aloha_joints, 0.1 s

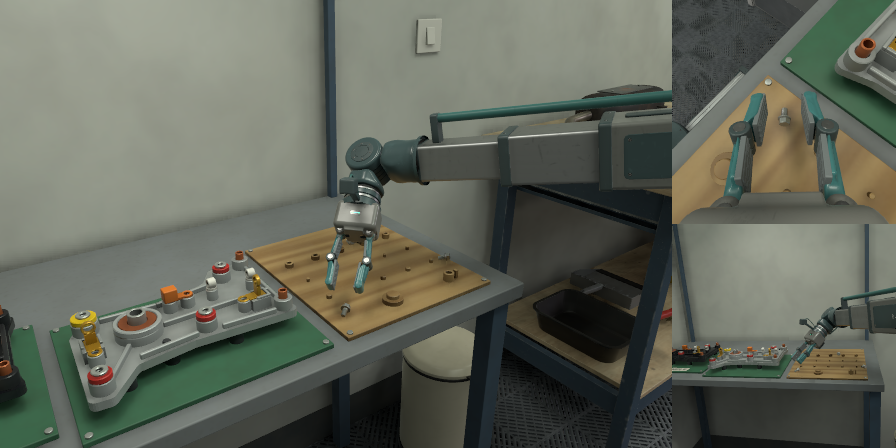R joints 62 80 115 115 50 -94 73, 503 -480 57, 59 52 -62, 67 -75 0, 33. Torso joints 657. Base. Camera 916 139 464, -50 -78 -38, -84 55 -1
[1.081, 1.394, 0.115, 0.115, 0.874, -1.645, 1.283, 0.34, 0.657, 0.000, 0.000, 0.000]

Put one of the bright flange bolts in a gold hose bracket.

[1.104, 1.343, 0.117, 0.117, 0.966, -1.634, 1.262, 0.34, 0.657, 0.000, 0.000, 0.000]
